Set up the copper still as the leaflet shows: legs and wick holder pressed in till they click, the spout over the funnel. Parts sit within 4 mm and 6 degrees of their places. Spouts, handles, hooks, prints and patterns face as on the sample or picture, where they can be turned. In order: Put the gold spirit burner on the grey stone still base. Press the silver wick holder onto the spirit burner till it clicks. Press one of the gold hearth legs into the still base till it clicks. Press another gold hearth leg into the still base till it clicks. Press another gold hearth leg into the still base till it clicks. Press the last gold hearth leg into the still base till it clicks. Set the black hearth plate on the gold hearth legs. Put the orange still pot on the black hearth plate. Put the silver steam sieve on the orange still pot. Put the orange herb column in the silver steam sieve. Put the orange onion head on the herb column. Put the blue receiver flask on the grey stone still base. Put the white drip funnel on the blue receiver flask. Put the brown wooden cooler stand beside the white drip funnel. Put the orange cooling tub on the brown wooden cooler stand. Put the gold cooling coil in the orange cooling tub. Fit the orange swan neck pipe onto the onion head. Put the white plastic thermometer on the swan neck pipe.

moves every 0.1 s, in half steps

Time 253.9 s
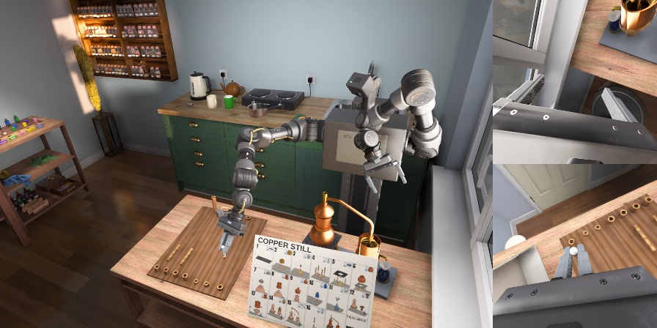C530 R460729482459576450422500563012e488658576 L631697523539580455422555529110e643596531

R590432520
R592430518
R589432518
R592430518
R592430518e529438495
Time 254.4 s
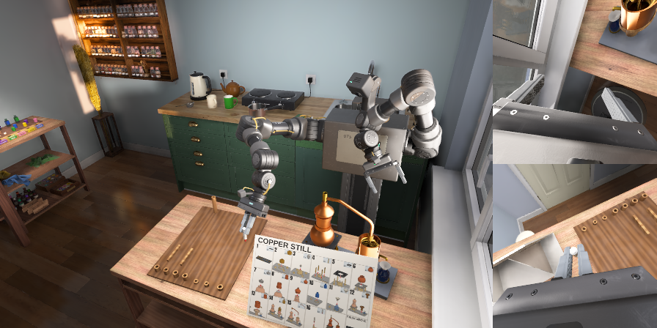C530 R482712486460576449422500562012e491645577 L631697523539580455422555529110e643596531

R593430520e537434492
R593430520502500499500e543432490
R593430520e554420492
R592430518e562412496
R590432520e570412500
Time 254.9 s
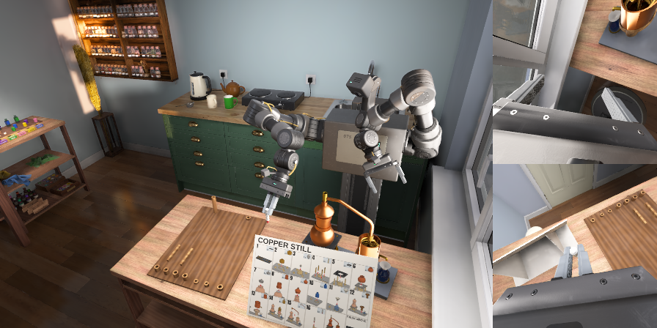C530 R505694491460576449422500562012e503626576 L631697523539580455422555529110e643597531

R590432520e572418503
R592430518e579416508
R592428518e581422511
R590430520e586424518
R588430521e587432522
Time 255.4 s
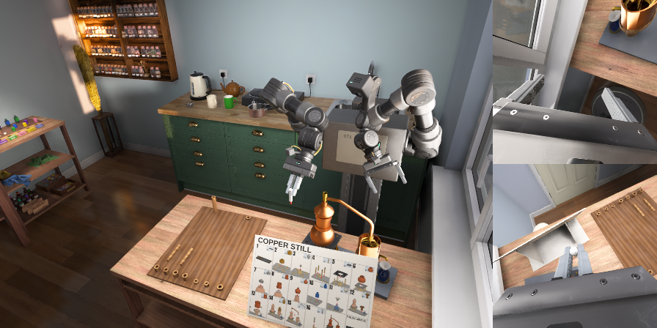C530 R528676496460577450422500562012e522606578 L631697523539580455422555529110e643597531

R588430521e581442521
R587434519e572456519
R584442519e565464513
R580466517e564470509
R576496515e568476507
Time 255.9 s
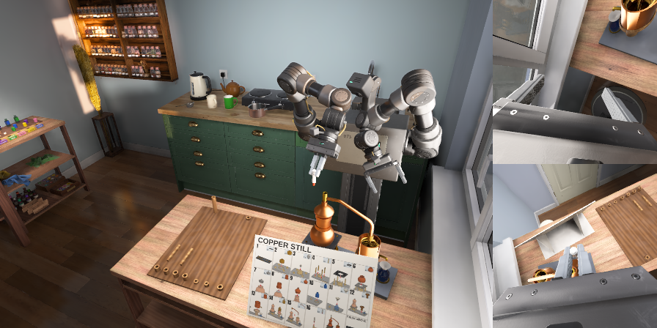C530 R550661500460577450422500562012e541594582 L631697523539580455422555529110e643596531

R560526513e553488497
R539542508e529502485
R521540504
R506530501
R500514500
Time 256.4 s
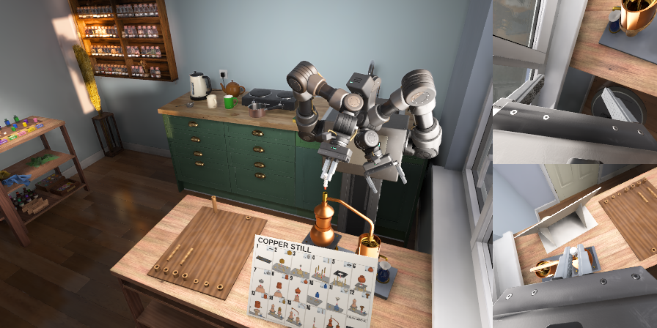C530 R559669502460577450422500562012e548594580 L631697522539580455422555529110e643597531

hold
hold
hold
hold
hold
